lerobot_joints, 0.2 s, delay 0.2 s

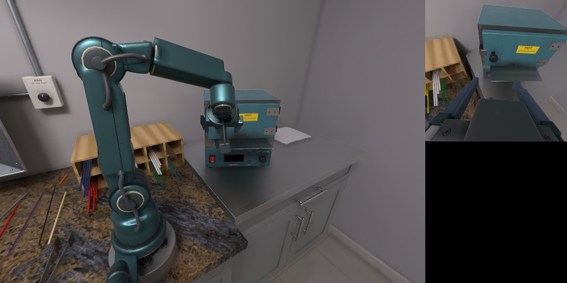R joints -1 -5 110 57 59 -87, 273 149 1135, 36 72 -59, 90 -45 0, 80. Camera 37 -316 1339, 37 83 -43, 91 -40 0
{"j1.pos": -1.0, "j2.pos": -4.6, "j3.pos": 110.0, "j4.pos": 56.7, "j5.pos": 58.8, "j6.pos": -86.9, "grip.pos": 100}

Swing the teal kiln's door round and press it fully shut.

{"done": true}
